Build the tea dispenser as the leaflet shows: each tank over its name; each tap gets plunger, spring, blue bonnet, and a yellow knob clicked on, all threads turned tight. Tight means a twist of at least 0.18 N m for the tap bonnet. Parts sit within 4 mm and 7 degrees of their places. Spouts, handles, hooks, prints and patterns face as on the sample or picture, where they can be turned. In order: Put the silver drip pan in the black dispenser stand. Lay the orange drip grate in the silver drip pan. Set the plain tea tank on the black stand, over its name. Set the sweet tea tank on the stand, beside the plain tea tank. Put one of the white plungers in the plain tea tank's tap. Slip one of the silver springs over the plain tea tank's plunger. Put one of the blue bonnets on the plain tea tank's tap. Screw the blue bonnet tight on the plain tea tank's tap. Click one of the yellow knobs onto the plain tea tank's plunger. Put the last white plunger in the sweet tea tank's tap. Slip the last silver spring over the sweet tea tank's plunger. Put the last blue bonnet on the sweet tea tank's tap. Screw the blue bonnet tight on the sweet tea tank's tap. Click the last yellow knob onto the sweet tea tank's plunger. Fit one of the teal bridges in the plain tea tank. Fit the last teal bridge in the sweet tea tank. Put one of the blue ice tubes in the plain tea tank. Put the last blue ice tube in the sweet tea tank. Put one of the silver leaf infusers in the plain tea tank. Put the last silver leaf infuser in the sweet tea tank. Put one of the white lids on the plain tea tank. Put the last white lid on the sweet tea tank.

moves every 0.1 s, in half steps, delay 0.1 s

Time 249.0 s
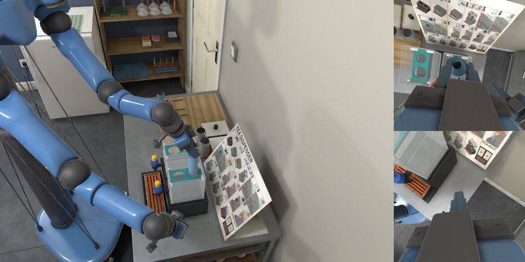C544 R491749384531582548584500445000e405695397 L502709436546588510520500402035e419678484

L500500500
hold
hold
L499510503499500498500
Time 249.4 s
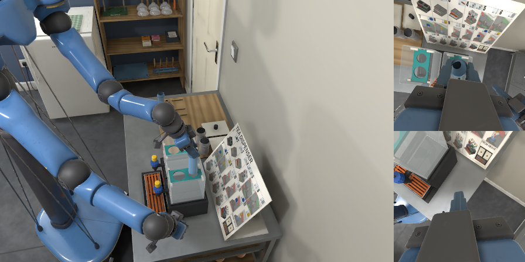C544 R491749383531582548584500445000e405695397 L502710436546588510520501402035e419678484

L499522503
L498534501499498498500
L500540500
L500548500
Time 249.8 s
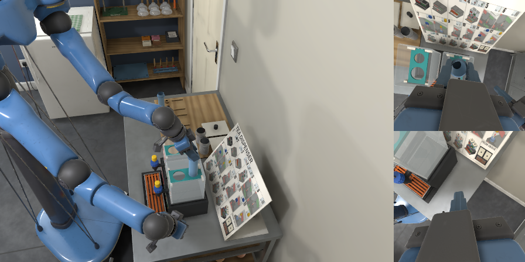C544 R491749384531582548584500445000e405695397 L502717436547588510521500402035e418681485

L500556500
L500562500
L498560501
L498556501
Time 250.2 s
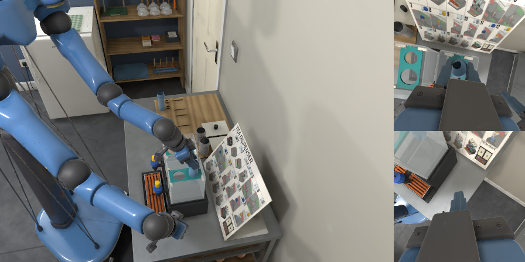C544 R491749384531582548584500445000e405695397 L502730436546588510521500402035e417683486

L499550498
L499536498
L498520501
L498510501
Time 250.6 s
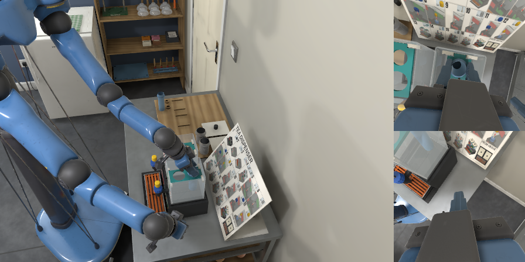C544 R491749384531582548584500445000e405695397 L502738436547588510521500402035e417683486

hold
hold
L500498500500500500512
hold
hold
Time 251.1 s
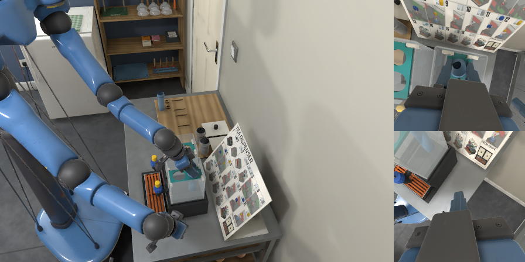C544 R491749384531582548584500445000e405695397 L502739436547588510521500402035e417683486

hold
L498494501
L491474500
L480452501
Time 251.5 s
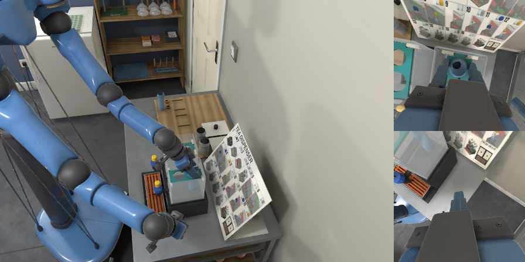C544 R491749384531582548584500445000e405695397 L502738436547588510521500402047e416684486

L475444513502502499500
L472446532502502499503
L472466564500502500500
L476484590500504500500
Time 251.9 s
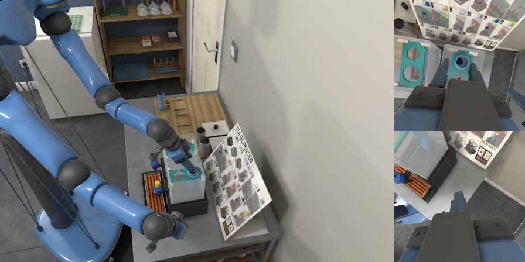C544 R491749383531582548584500445000e405695397 L496726441547588509519500402047e411694491

L477494604501506497500
L476494607501506497500
L475496605502504499500
L474498603502502499500
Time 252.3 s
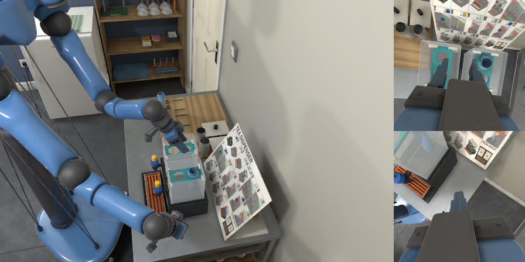C544 R491749384531582548584500445000e405695397 L491724463549587507515499401050e404708506

L473502601502502499500
L474506603502502499500
L474510603
L474512603
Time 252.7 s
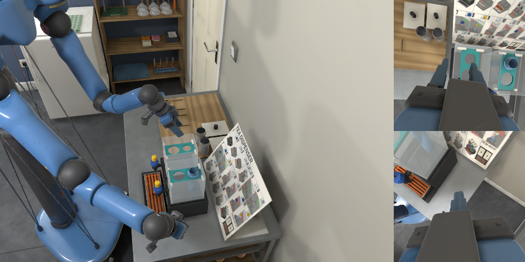C544 R491749383531582548584500445000e405695397 L485725485550587506513500401050e396717519

L471516602
L470520600501498502500
L471524598501496502500
L471526598
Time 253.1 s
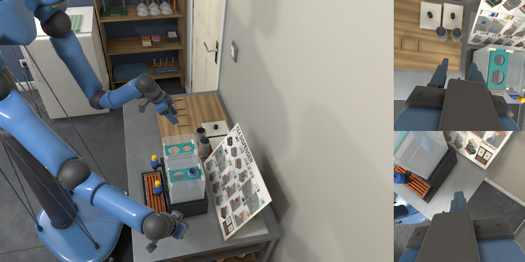C544 R491749384531582548584500445000e405695397 L478729508549587507514500401050e386723530

L471528598500498500500
L471530598500498500500
L471530598
L472530595502502499500
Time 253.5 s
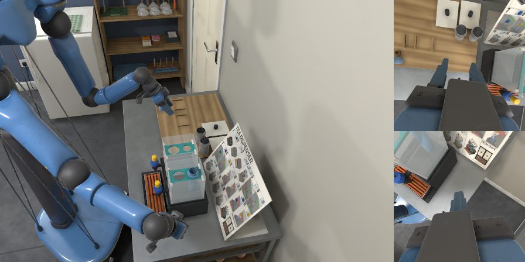C544 R491749384531582548584500445000e405695397 L472735530549587507515499401050e374726538

L474532594501504497500
L474534594501506497500
L475534596501508497500
L476534595501510497500
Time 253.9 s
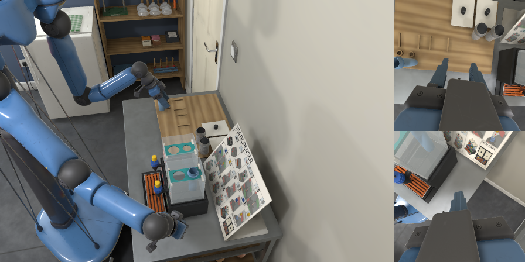C544 R491749384531582548584500445000e405695397 L466743551550586505511499401050e364727540

L476536593502510495500
L477536592502512495500
L477536592502514495500
L478534594502512495500
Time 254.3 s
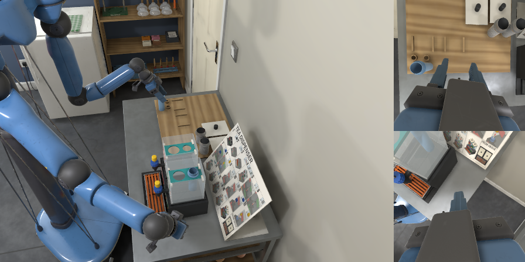C544 R491749384531582548584500445000e405695397 L461751572554584500501499400050e361727540

L477534592501512497500
L478534590501512497500
L483526572503510496500
L487518549501506497500
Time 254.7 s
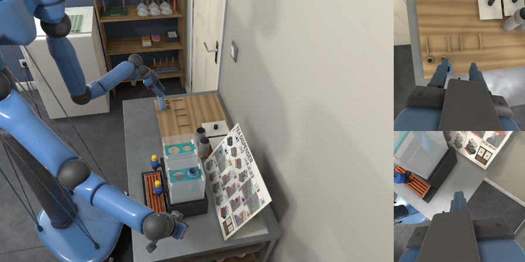C544 R491749384531582548584500445000e405695397 L456758592556582495492499400050e365727543

L492508524
L496502506
L500500500502500499500
hold
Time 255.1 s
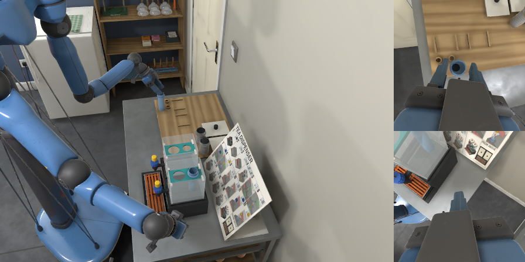C544 R491749384531582548584500445000e405695397 L455760596557582494490500400050e366727544

hold
L500510500
L499520498
L499522498
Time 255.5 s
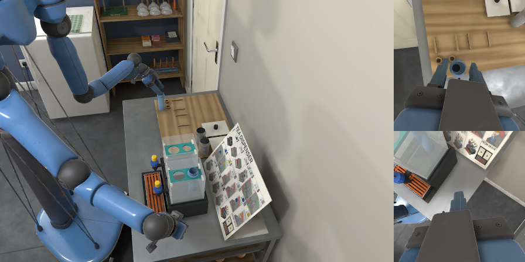C544 R491749384531582548584500445000e405695397 L455762596557582494490500401050e365727544

L500520500
L500512500
hold
hold
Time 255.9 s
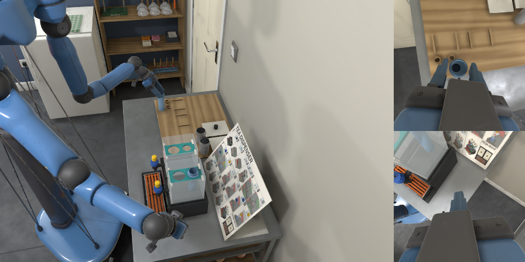C544 R491749384531582548584500445000e405695397 L455765596557582494490500400050e365727544

hold
L498498501500500500480
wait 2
L500500500
hold
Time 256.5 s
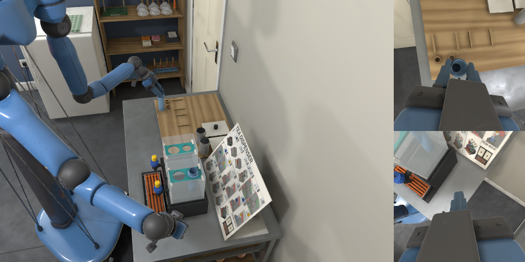C544 R491749384531582548584500445000e405695397 L455765596557582494490500400035e365727544

hold
L503490492500496500500
L508472476500488500500
L513454455500480500500
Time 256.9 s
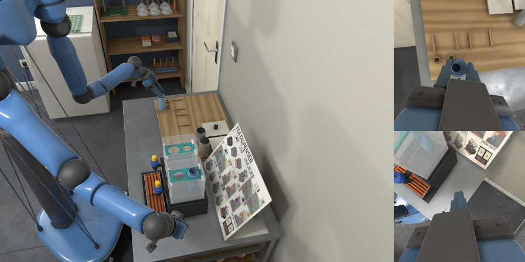C544 R491749384531582548584500445000e405695397 L456762594558582497494500400035e364727542

L517440437500476500500
L519436427500478500500
L523438421500482500500
L525444420499488498500
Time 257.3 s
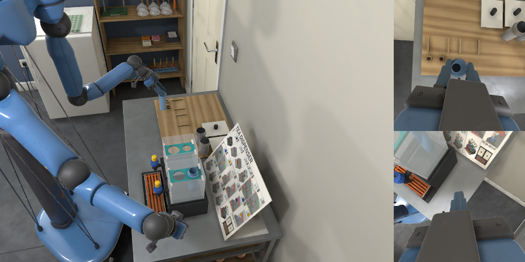C544 R491749383531582548584500445000e405695397 L460749578557582507511501401035e360727539

L526446419497492499500
L525448418498494501500
L527448417500494500500
L526448415
